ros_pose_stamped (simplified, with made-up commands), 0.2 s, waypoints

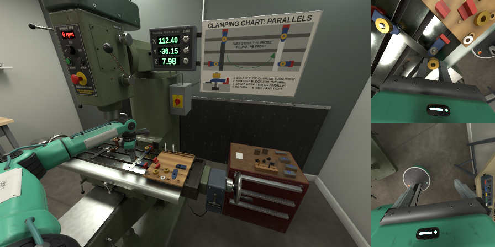R 393 -422 380, 0 0 -100, 0 -100 0, 110. L 504 630 63, 0 0 -100, -72 -70 0, 29. Base. Head 32 24. Camera 132 50 552, 77 48 -41, 53 -85 0
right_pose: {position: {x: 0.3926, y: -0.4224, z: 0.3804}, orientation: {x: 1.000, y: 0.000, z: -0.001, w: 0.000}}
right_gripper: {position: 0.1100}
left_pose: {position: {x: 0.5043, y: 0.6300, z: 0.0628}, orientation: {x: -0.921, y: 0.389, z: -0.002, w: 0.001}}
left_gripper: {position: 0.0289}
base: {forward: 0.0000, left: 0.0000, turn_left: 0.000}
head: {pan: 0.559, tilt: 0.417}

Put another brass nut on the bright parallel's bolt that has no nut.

left_pose: {position: {x: 0.5053, y: 0.6294, z: 0.0630}, orientation: {x: -0.921, y: 0.390, z: -0.002, w: 0.002}}
left_gripper: {position: 0.0003}
base: {forward: 0.0001, left: -0.0001, turn_left: 0.000}
